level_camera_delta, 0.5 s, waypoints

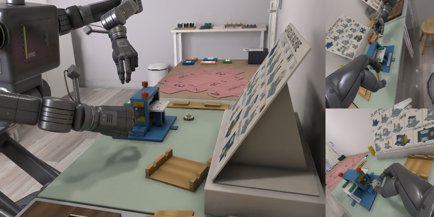R -114 309 778, 10 48 87, 99 1 -13, 4, tips 15 33 124, 16 61 125, 6 44 66, -10 40 59, -20 38 55. L -155 269 1067, 0 100 0, -40 0 91, 29, tips 15 -25 124, 23 -69 126, 6 -69 125, -10 -40 66, -21 -39 59. Base. Camera 402, -2 34 94, 100 5 0

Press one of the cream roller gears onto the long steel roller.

R502505508538520509496t502516494i502486496m500500500r500500500l500500500 L500500500500500500499t500500500i500500500m500500501r500500500l501500499 B500500500
